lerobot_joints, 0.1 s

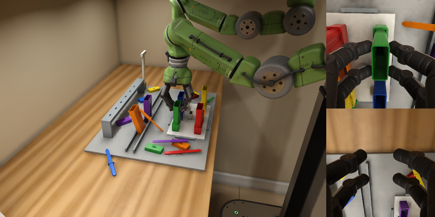R joints 14 -11 77 41 129 137 -65, 508 -303 139, 0 0 -100, -100 0 0, 32, tips 18 -24 147, 18 24 146, -18 24 147, -18 -24 147. L joints -19 -21 65 67 122 145 -40, 441 74 110, 0 0 -100, 100 -2 0, 17, tips 18 16 146, 18 -17 146, -18 -17 146, -18 16 146. Torso joints 811. Base. Camera 297 865 549, 21 -85 -49, -97 -24 0
{"right_j1.pos": 13.9, "right_j2.pos": -10.7, "right_j3.pos": 76.6, "right_j4.pos": 41.2, "right_j5.pos": 128.6, "right_j6.pos": 136.6, "right_j7.pos": -65.4, "right_grip.pos": 25, "right_thumb_x.pos": 18.4, "right_thumb_y.pos": -24.2, "right_thumb_z.pos": 146.7, "right_index_x.pos": 18.4, "right_index_y.pos": 23.9, "right_index_z.pos": 146.5, "right_middle_x.pos": -18.4, "right_middle_y.pos": 24.5, "right_middle_z.pos": 146.6, "right_ring_x.pos": -18.4, "right_ring_y.pos": -24.4, "right_ring_z.pos": 146.6, "left_j1.pos": -18.9, "left_j2.pos": -21.0, "left_j3.pos": 65.0, "left_j4.pos": 67.4, "left_j5.pos": 122.1, "left_j6.pos": 145.0, "left_j7.pos": -40.0, "left_grip.pos": 13, "left_thumb_x.pos": 18.4, "left_thumb_y.pos": 15.8, "left_thumb_z.pos": 146.1, "left_index_x.pos": 18.4, "left_index_y.pos": -17.0, "left_index_z.pos": 146.1, "left_middle_x.pos": -18.4, "left_middle_y.pos": -16.7, "left_middle_z.pos": 145.9, "left_ring_x.pos": -18.4, "left_ring_y.pos": 16.3, "left_ring_z.pos": 145.6, "t1.pos": 811.2, "forward.pos": 0.0, "left.pos": 0.0, "turn_left.pos": 0.0}

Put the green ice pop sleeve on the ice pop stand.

{"right_j1.pos": 13.9, "right_j2.pos": -10.7, "right_j3.pos": 76.6, "right_j4.pos": 41.2, "right_j5.pos": 128.6, "right_j6.pos": 136.6, "right_j7.pos": -65.4, "right_grip.pos": 26, "right_thumb_x.pos": 18.4, "right_thumb_y.pos": -24.1, "right_thumb_z.pos": 146.8, "right_index_x.pos": 18.4, "right_index_y.pos": 24.2, "right_index_z.pos": 146.5, "right_middle_x.pos": -18.4, "right_middle_y.pos": 24.1, "right_middle_z.pos": 146.9, "right_ring_x.pos": -18.4, "right_ring_y.pos": -23.9, "right_ring_z.pos": 146.9, "left_j1.pos": -18.9, "left_j2.pos": -21.0, "left_j3.pos": 64.8, "left_j4.pos": 67.5, "left_j5.pos": 122.2, "left_j6.pos": 144.9, "left_j7.pos": -39.9, "left_grip.pos": 15, "left_thumb_x.pos": 18.4, "left_thumb_y.pos": 17.8, "left_thumb_z.pos": 146.1, "left_index_x.pos": 18.4, "left_index_y.pos": -19.0, "left_index_z.pos": 146.1, "left_middle_x.pos": -18.4, "left_middle_y.pos": -18.7, "left_middle_z.pos": 146.0, "left_ring_x.pos": -18.4, "left_ring_y.pos": 17.2, "left_ring_z.pos": 145.6, "t1.pos": 811.0, "forward.pos": 0.2, "left.pos": -0.1, "turn_left.pos": 0.0}
